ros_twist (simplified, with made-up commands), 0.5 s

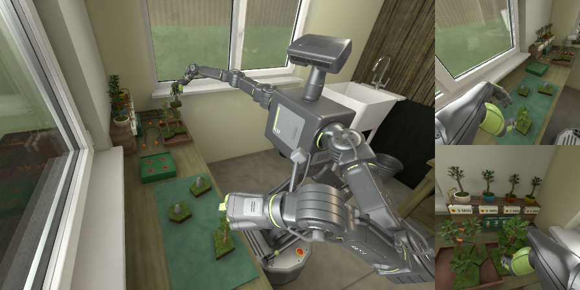R 421 -701 201, 20 39 -90, 88 -47 -1, 1, tips 15 38 124, 24 52 125, 6 57 125, -10 43 55, -22 42 50. L 446 282 293, -20 -42 -88, -87 49 -3, 27, tips 15 -26 124, 24 -67 125, 6 -68 125, -10 -40 66, -21 -39 60. Base. Camera 624 546 707, -31 -76 -58, -93 36 3

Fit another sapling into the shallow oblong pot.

right_twist: {linear: {x: 0.144, y: 0.023, z: -0.156}, angular: {x: -0.04, y: 0.03, z: -0.28}}
right_gripper: {position: 0.000}
right_thumb: {thumb_x: 0.000, thumb_y: 0.000, thumb_z: 0.000}
right_index: {index_x: -0.001, index_y: 0.001, index_z: 0.002}
right_middle: {middle_x: 0.001, middle_y: -0.002, middle_z: 0.000}
right_ring: {ring_x: 0.000, ring_y: 0.000, ring_z: 0.000}
right_little: {little_x: 0.000, little_y: 0.000, little_z: 0.000}
left_twist: {linear: {x: 0.002, y: 0.000, z: -0.001}, angular: {x: 0.01, y: 0.00, z: 0.00}}
left_gripper: {position: 0.027}
left_thumb: {thumb_x: 0.000, thumb_y: 0.000, thumb_z: 0.000}
left_index: {index_x: 0.000, index_y: 0.000, index_z: 0.000}
left_middle: {middle_x: 0.000, middle_y: 0.000, middle_z: 0.000}
left_ring: {ring_x: 0.000, ring_y: 0.000, ring_z: 0.000}
left_little: {little_x: 0.000, little_y: 0.000, little_z: 0.000}
cmd_vel: {linear: {x: 0.000, y: 0.000}, angular: {z: 0.000}}
